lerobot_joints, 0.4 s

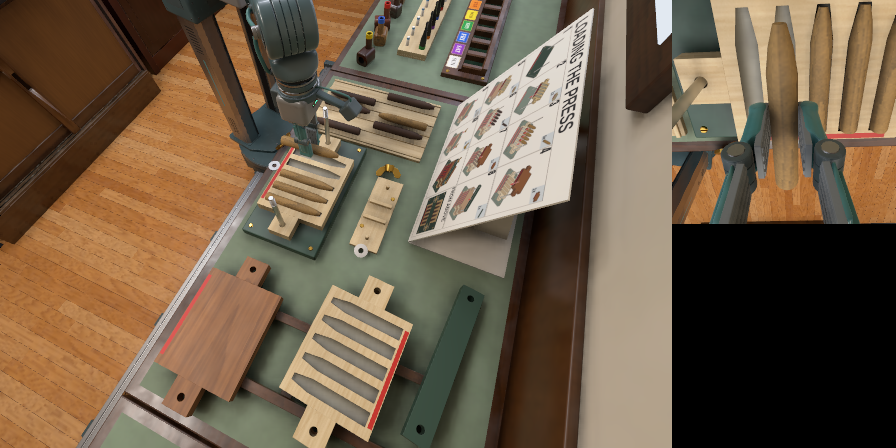R joints 36 92 107 131 0 -92 -49, 617 -407 122, 0 1 -100, 23 -97 -1, 18. Torso joints 641. Base. Camera 918 -696 580, -30 34 -89, 81 59 -4
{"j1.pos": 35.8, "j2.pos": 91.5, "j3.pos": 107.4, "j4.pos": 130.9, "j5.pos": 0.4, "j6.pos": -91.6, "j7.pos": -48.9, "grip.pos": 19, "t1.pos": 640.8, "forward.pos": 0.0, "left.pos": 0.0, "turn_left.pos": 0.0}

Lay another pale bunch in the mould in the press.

{"j1.pos": 35.9, "j2.pos": 87.7, "j3.pos": 107.7, "j4.pos": 130.9, "j5.pos": 0.3, "j6.pos": -87.7, "j7.pos": -48.9, "grip.pos": 17, "t1.pos": 640.9, "forward.pos": 0.1, "left.pos": -0.2, "turn_left.pos": 0.0}
